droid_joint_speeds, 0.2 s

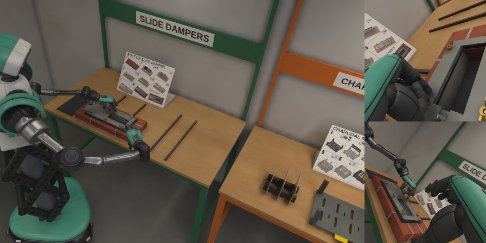R joints 48 54 -42 57 -39 95 85, 475 -302 238, -1 65 -76, 0 76 65, 96, tips 15 -8 124, 21 102 125, 4 103 125, -13 103 121, -27 98 105. L joints 10 29 -25 101 16 -40 22, 532 148 73, 30 -16 -94, -92 19 -33, 0, tips 21 -44 80, 16 -54 126, 6 -44 75, -10 -40 66, -22 -39 59. Torso joints 350. Base. Camera 121 -1430 1397, 39 65 -66, 89 -46 8

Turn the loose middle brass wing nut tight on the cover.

[0.01, -0.02, -0.01, -0.02, -0.01, 0.01, 0.00, 0.00, 0.000, 0.000, 0.000, 0.000, 0.000, 0.000, 0.000, 0.000, 0.000, 0.000, 0.000, 0.000, 0.000, 0.000, 0.000, 0.11, 0.15, 0.01, -0.15, 0.27, 0.11, -0.11, 1.00, 0.000, 0.000, 0.000, 0.003, 0.014, -0.004, 0.000, 0.000, 0.000, 0.000, 0.000, 0.000, 0.000, 0.000, 0.000, 0.000, -0.001, -0.002, -0.01]
